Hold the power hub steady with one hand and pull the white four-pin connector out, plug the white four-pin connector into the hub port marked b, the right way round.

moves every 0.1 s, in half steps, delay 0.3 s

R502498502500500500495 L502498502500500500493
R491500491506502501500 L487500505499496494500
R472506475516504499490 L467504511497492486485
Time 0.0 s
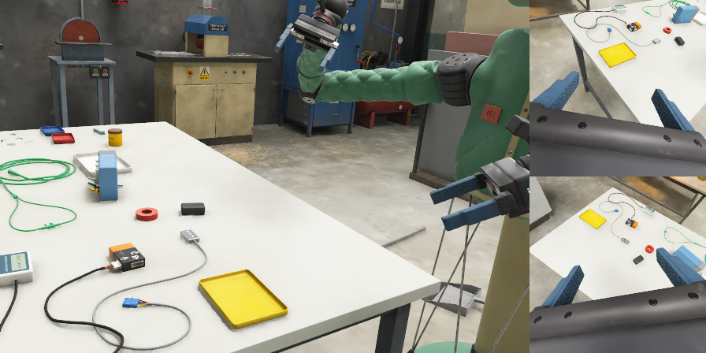C519 R523526558459557429409469527110e550561703 L571567422414550514518504598110e724603388

R456516460522504496500 L447508513498488482500e390510490
R446524453524504496500 L436512516498484478500e354550515
R444524451524504498495 L432512520496484478493e341554525
R440528448524504498500 L423510527496484476500e339528521
R435538444522502498495 L417512528498482476493e346506518
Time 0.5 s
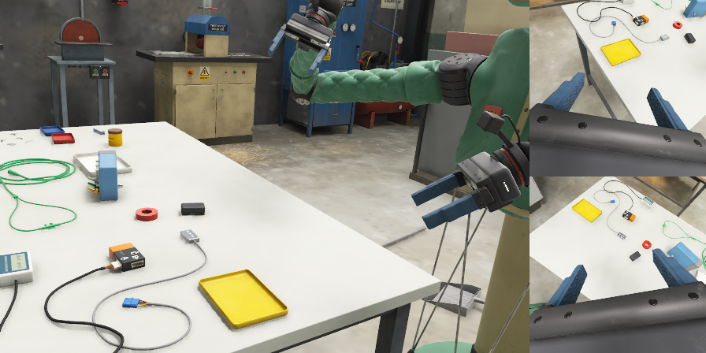C519 R516528552459566437409467525100e542561694 L562569424419558508513504599095e712602386

R429546439518500498500 L409514530500482478500e347500526
R425552439516496495495 L405518529500482478492
R425556441513494495500 L405520529502482480500
R427558441508492497495 L405520529504484482493
R431560443502492496500 L407520530503484484500
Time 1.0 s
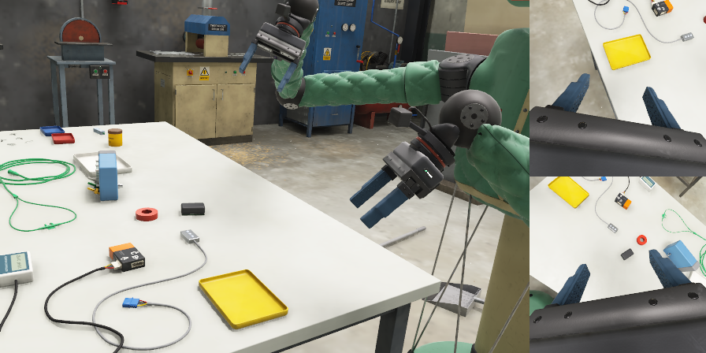C519 R498539536460578452408465519085e530561672 L540574430433574496498504600073e672608392

R431562445501490494495 L407520530503484484493e397470531
R433564448499486494500 L409522530505486486500e407460526
R431566443497484492495 L405522527505486486492e412446520
R433568446493484491500 L407524526507486487500e413456530
R435568446491484491500 L405524523507484489497
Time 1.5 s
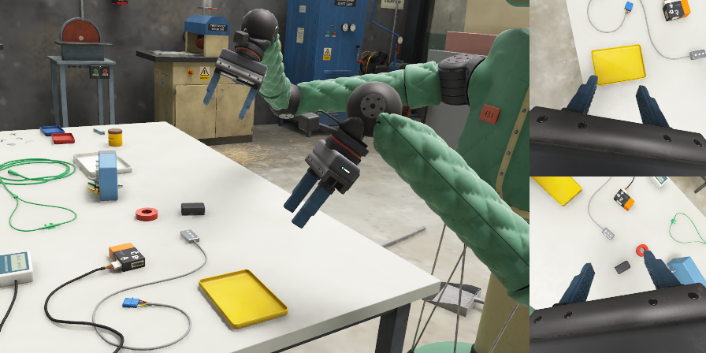C519 R478556521469583454405470509075e525566656 L514580438448585489483502599059e641604401

R437570446489482489500 L407528528507484489500
R437570444489480489500 L405528529507486487500e411460552
R437572446487480487500 L405530527509486487500e413450552
R441570446487480487497 L410530522509484487500
R443570445485478485500 L411534524509484487500
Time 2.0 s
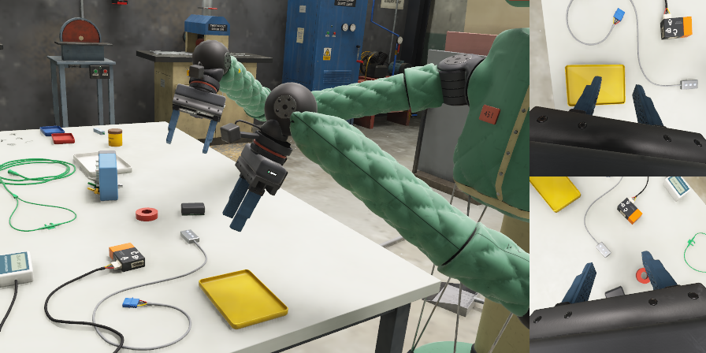C519 R460575506485582445402479495070e523575642 L488588445461591488470500595048e619594410

R443572441485478485500 L409538524507484485500
R445570439485480485500 L412542522507486485500
R450568437487480485500 L414542522507486485500
R459558440489482487500 L426542519507486487500
R469548443491484489500 L438540516505488488500
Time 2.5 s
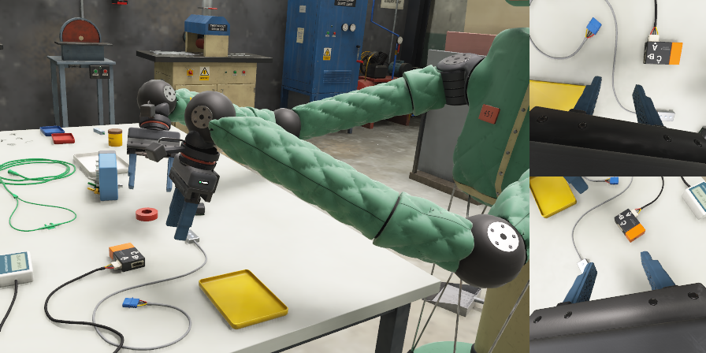C519 R444594491509575435403492477067e523581621 L463598451477597490457499590048e597583426

R480534454495490493500 L457534508503492492500
R489522463496494498500 L471526507502496496500
R496508480 L488516503502498498500
R501500492500500500500
R504496500
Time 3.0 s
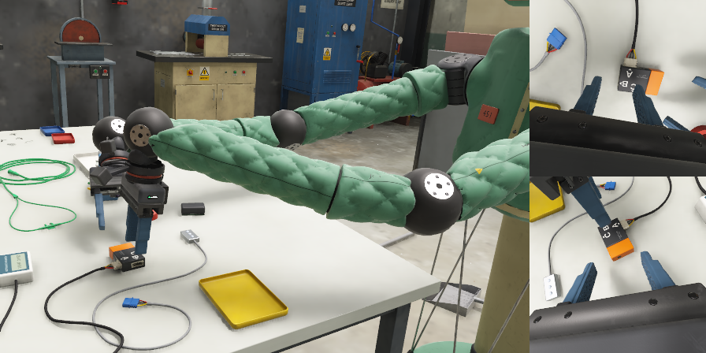C519 R434609477527568432407500463067e523576590 L446608456489599493448500585048e579571449

L504498498500500502500
hold
hold
R509502493
R514508483
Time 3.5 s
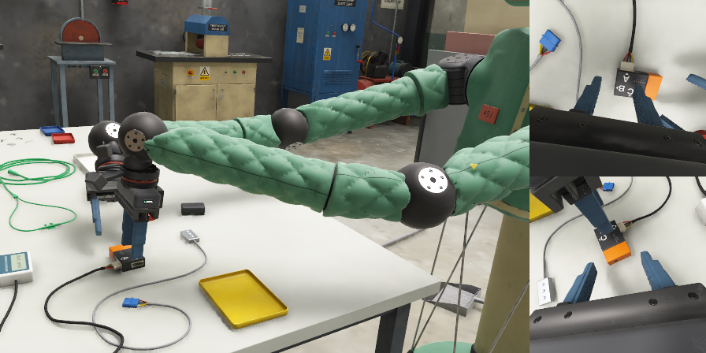C519 R433610475527568432407500463067e524574585 L445610456490599493447500585048e577570452

R518516476
R519520474500500500495
R518520476
R516516479
R513510487500500502500
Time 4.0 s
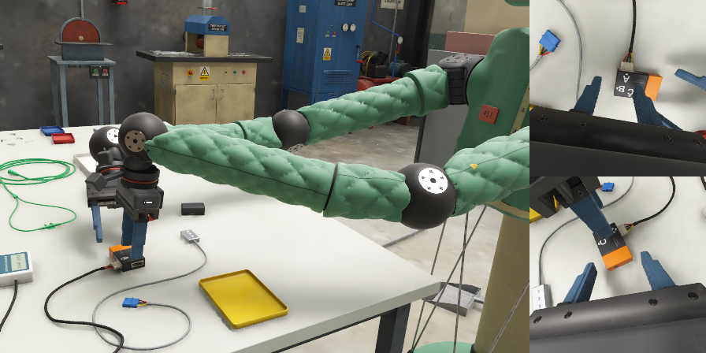C519 R435613471527568432407500463067e525574583 L444610456490599493448500585048e577570452

R511506491
R508502497
hold
R506496501500500500460
R506494501500500500460
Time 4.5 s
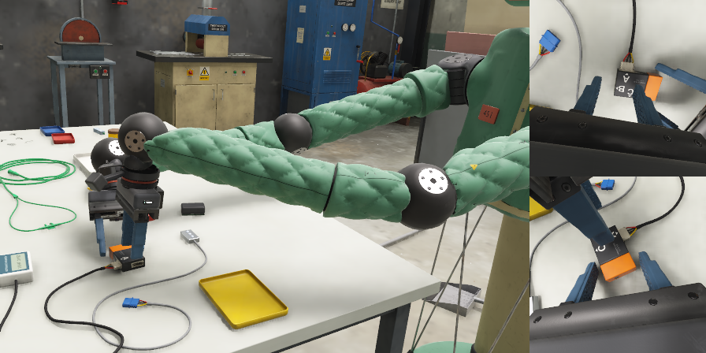C519 R437617467527568432407500463062e526576579 L444610456490599493448500585048e577570452

R506494501500500500460
R506496503500500500490
R506496503500500500490
R514496505500496500490
R525496508500490500490
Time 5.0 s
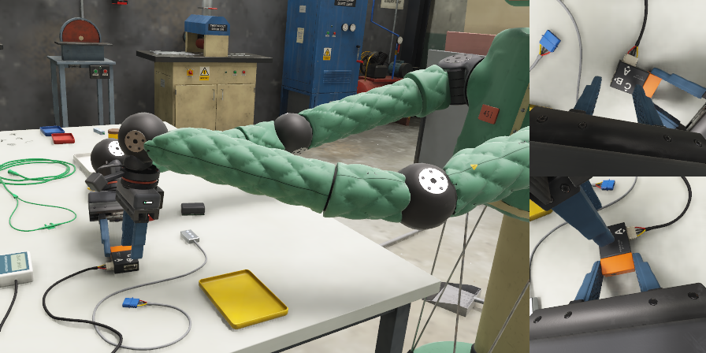C519 R437617466528568432407500462044e526576578 L445610456490599494448500585048e577570452

R537496511502484500500
R545496512502480500500
R541496512500482500500
R531496509500486500500
R520496504502492500500
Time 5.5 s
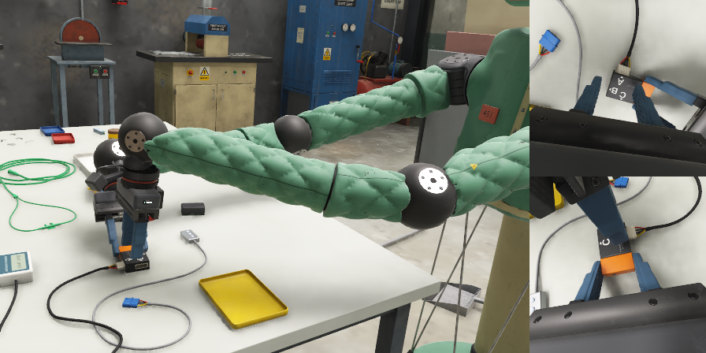C519 R442617468533568435411500455044e526578581 L444610456490599494448500585048e577570452

R512496501502496500500
hold
hold
L508510501500498500488
L512526501
L512534499
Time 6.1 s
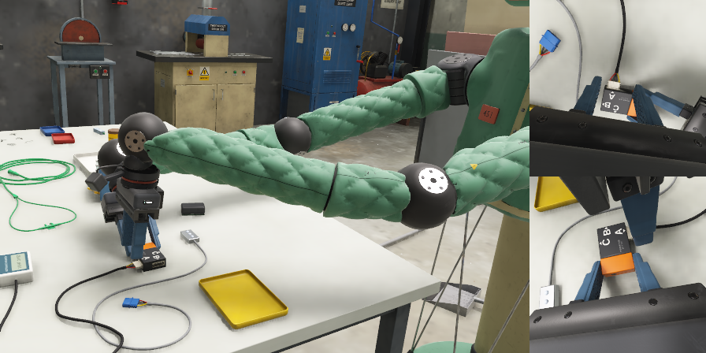C519 R447617469539568438415500447044e526580583 L444610456490599494448500585048e577570452

L506530499
L504522498
L502514498
hold
hold
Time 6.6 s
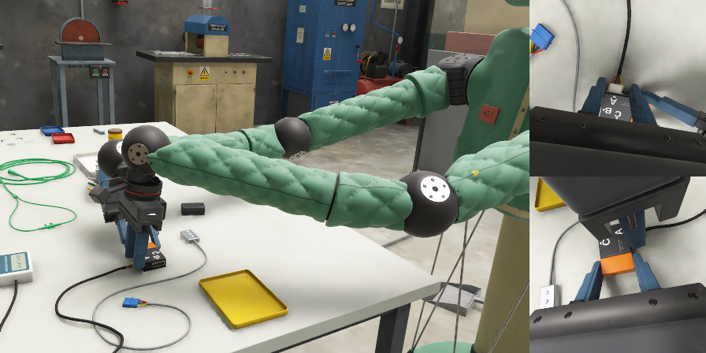C519 R447617469539568438415500447044e526580583 L446617456490599493447500585036e578574451

hold
L504496500500500500464
hold
hold
hold
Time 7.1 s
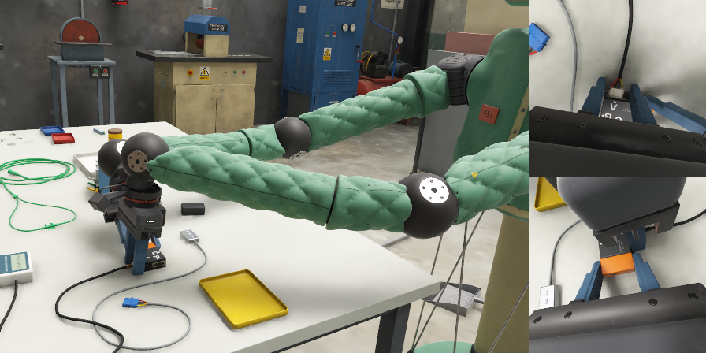C519 R447617469539568438415500447044e526580583 L446619455490599493447500585036e579574452

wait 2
R508496503500496500500 L500496498500494500500
R510496503500494500500 L498496496500490500500
R512496505502492498500 L497496494500488502500
hold
L497496494500502504500
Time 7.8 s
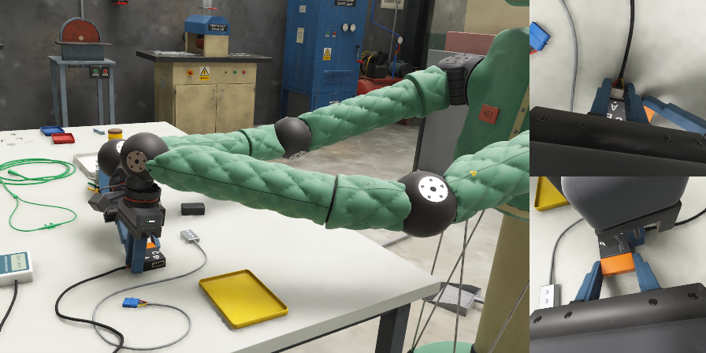C519 R447617469539568438415500447044e526580583 L445619455491599493445501583021e578574452

R514496503500492498500 L496496496500512504500
L496496496500518502500
L496496498500518502500
L496496496500504504500e481488534
L499496494498488504500
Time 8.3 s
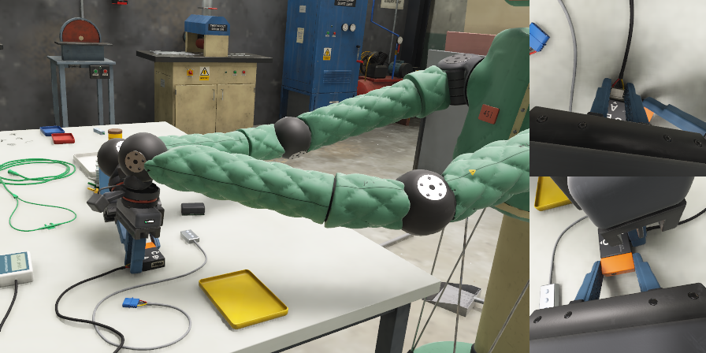C519 R447617470539568438415500447044e526579583 L445619455491599494447500585021e578573453

L499496492498480504500
L499496492500480502500
L499496494500494502500
L496496496500510504500
L496496496500518504500
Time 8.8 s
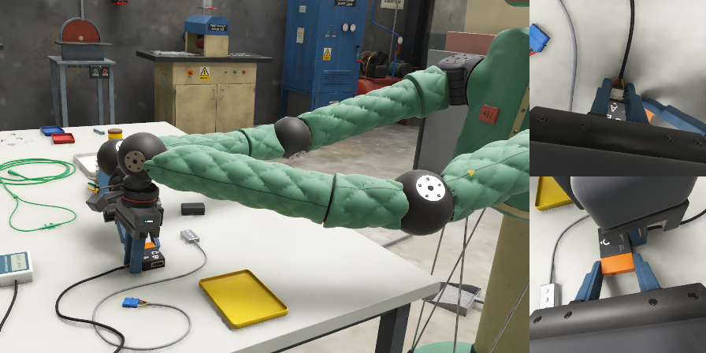C519 R447617470539568438415500447044e526579583 L445619455491599493444501583021e577574453

L496496496500518502500
L498496496500504502500
L499496494498488504500
L501496492498480504500
L501496492500480502500
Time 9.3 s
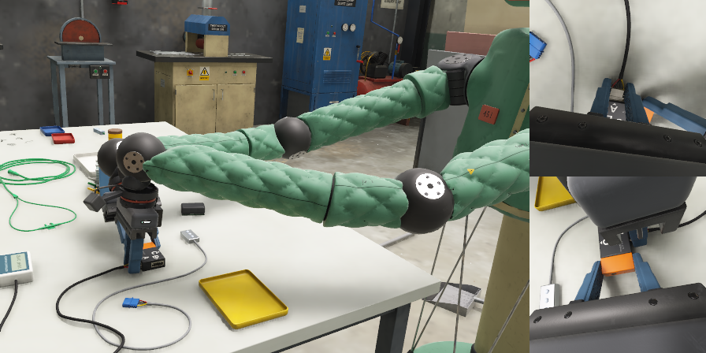C519 R447617470539568438415500447044e526579583 L444619455491599495451500587021e577573454

L499496494500494502500
L496496496500510504500
L496496498500520504500
L498496498500518502500
L498496496500504502500
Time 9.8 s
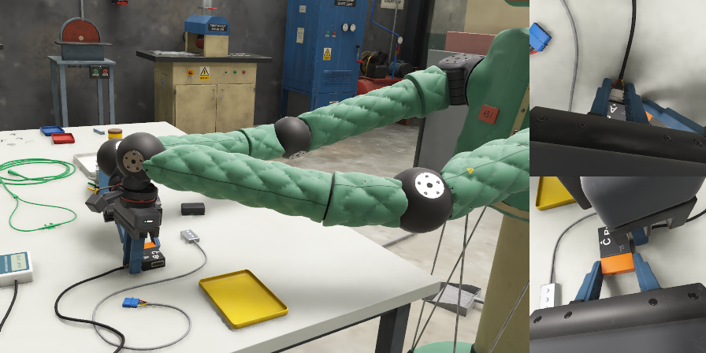C519 R447617470539568438416500446044e526579583 L444619455491599493444501583021e577573454

L501496494500488502500
L505496494500480502500
L506496497500480500500
L504496498500496500500
L502496502500512500500
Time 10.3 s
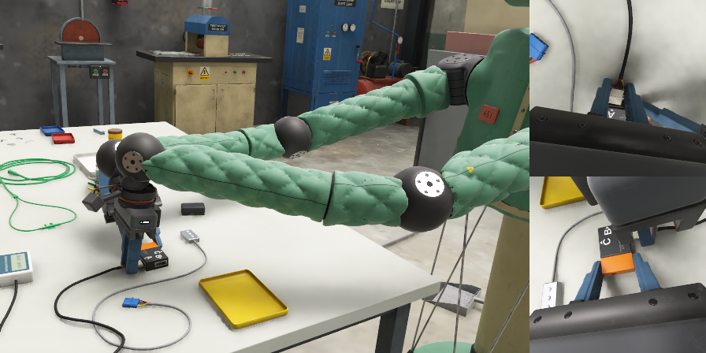C519 R448617470542568440417501444044e526579582 L443619454490599494446500584021e577572454

R504496502 L502496502500520500500
L502496502500518500500
L504496500500504500500
L506496499500488500500
L506496497500480500500
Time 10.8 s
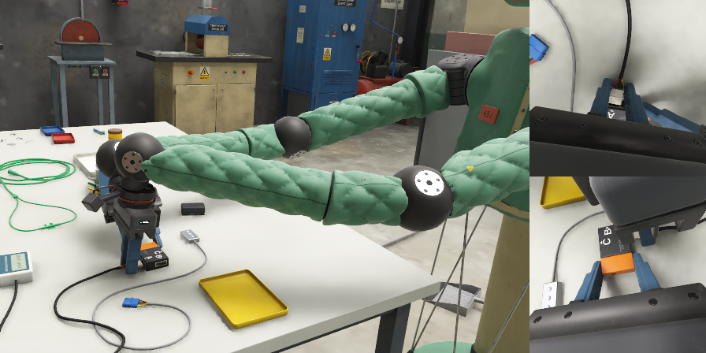C519 R448617470542568440417501444044e526579582 L443619454490599494450500587021e577572454

L504496496500482500500
L504496498500496500500
L504496502500512500500
L502496502500520502500
L502494502502518502500
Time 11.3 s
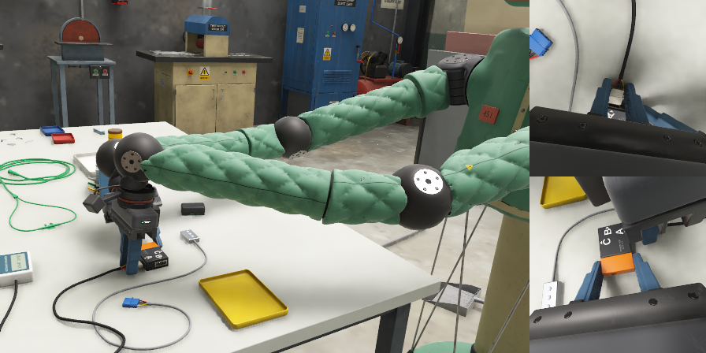C519 R448617470542568440417501444044e526579582 L443619454491599493442501581021e576571454

L502496498502504500500
L500496496500490500500
L500496498500488500500
hold
hold
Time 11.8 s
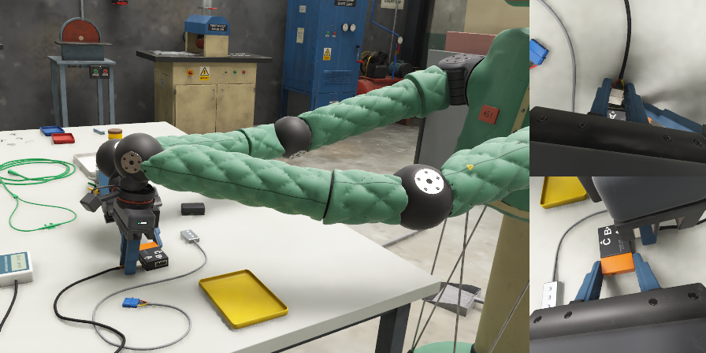C519 R448617470542568440417501444044e526579582 L443619454490599494450500586021e577571454

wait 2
L506494501
R506494501 L506492501
R506492501 L506492501e485490537
Le485488537
hold
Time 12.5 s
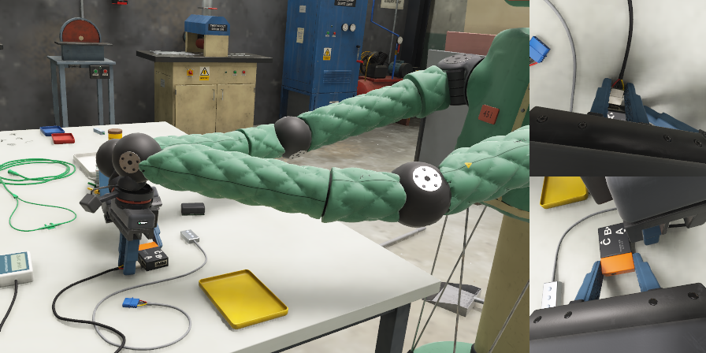C519 R448617470542568440417501444044e526579582 L442619454490599493446500584021e576570455

hold
L502496498
R504496498500502500500 L500492496
L500468496
R502496498500504502500 L502440498500498500500
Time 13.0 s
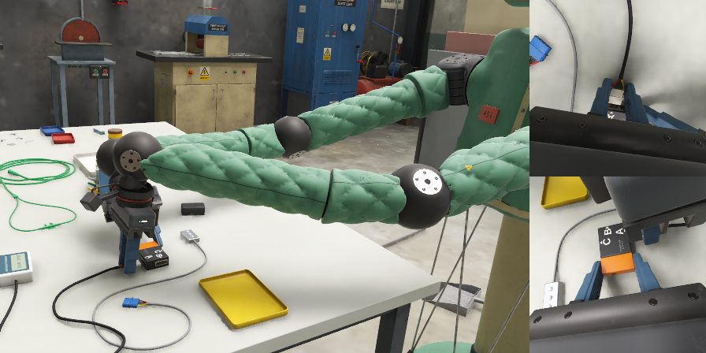C519 R448617470542568440417501444044e526579582 L443618454490599493446500584021e576571455

L506416497500490500500
R502494500498504502500 L513406493500480500500
R502494498 L519406488500464500500
R502496498500502500500 L523416486500452500500
R500496498 L528436484500444500500
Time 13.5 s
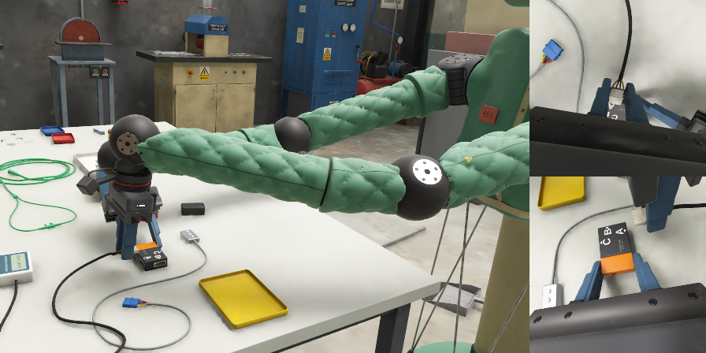C519 R448617470540568439416501445044e526579583 L442608453490599493444500583021e575566454

R498498500 L531450487500438500500
R498496500 L533468487500436500500e496482504
R500496500 L531482489500438500500e496484504
R500494500 L531494491502436500500e498486500
R500494502 L531506495502438500500e496494504
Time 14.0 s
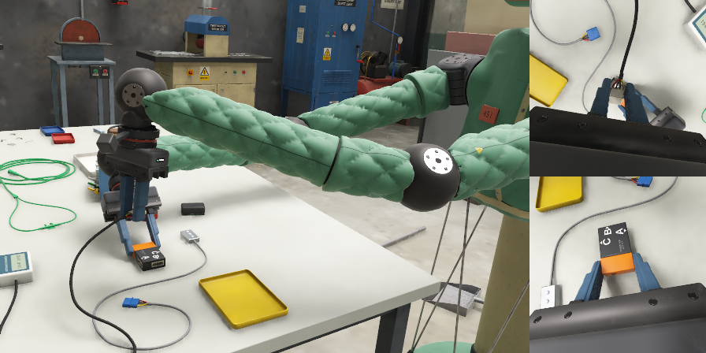C519 R447617469539568438415500447044e526579583 L448589449494599489414500550021e576561449

R498494502 L531516495500436500500e497508510
R498494502 L530530499500438498500e497506510
L528548505500440500500e499516508
L526566504500440500500
L517582508502452500500
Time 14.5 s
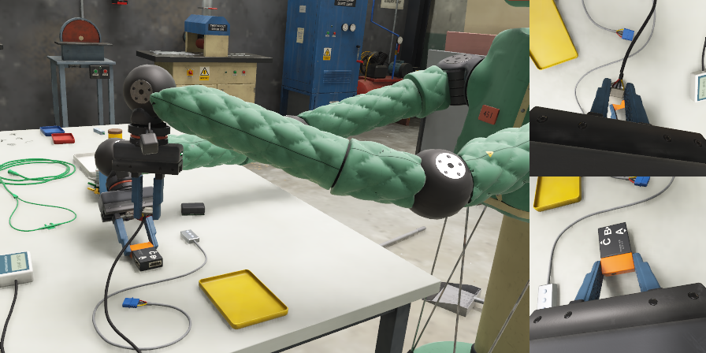C519 R446617469539568438415500447044e526578581 L455589447500599488400500495021e579562443

L509586511500466500500
L505578513500478500500
L501558510500490500500
L499536510
L497520512
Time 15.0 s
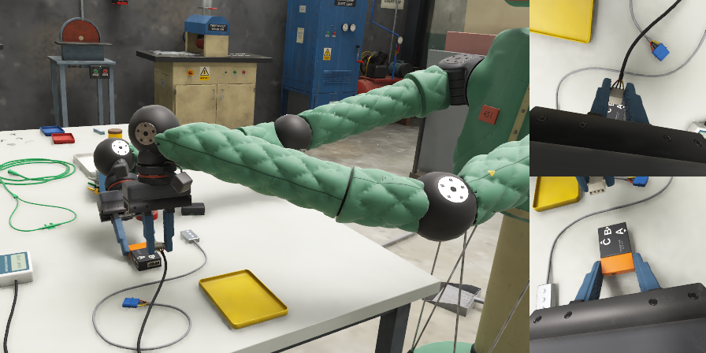C519 R445617469539568438415500447044e526577580 L459608448506599489413500451021e582572443

L499506508
R504496500
R504496500 L504498500
hold
L504496500500498500500
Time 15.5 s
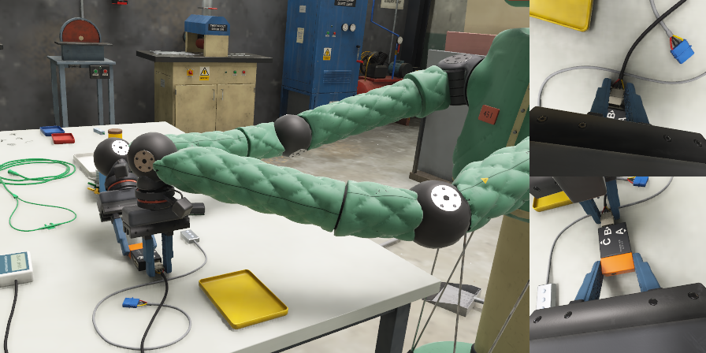C519 R445617469539568438415500447044e526577580 L459618451507599489415500447021e582576446

L502496500
L500496502500500500500
L498498504500502500500
L498498504500504502500
L499496506
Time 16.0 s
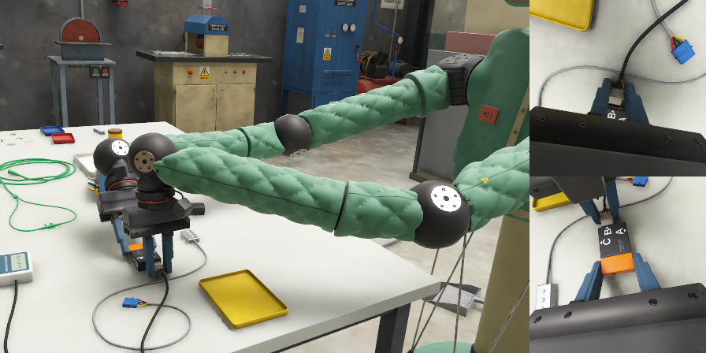C519 R445617469539568438415500447044e526577580 L459618451507599489416500446021e582576446

L499496506
R506496501 L499496508
R508496499498500500500 L499496508
R508496497 L497494510
R509496495 L497494510
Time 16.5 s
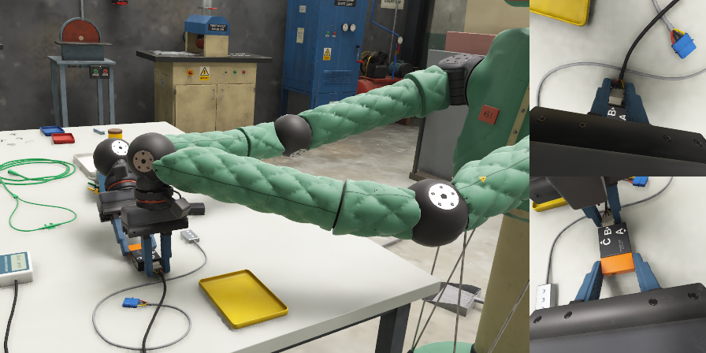C519 R445617469539568438415500447044e526577580 L457619452506599489415500448021e581575447

hold
hold
R513496491 L497494512502496500500
R515496489498500498500 L494494518502494500500
R515496487496500498500 L492494521502494502500
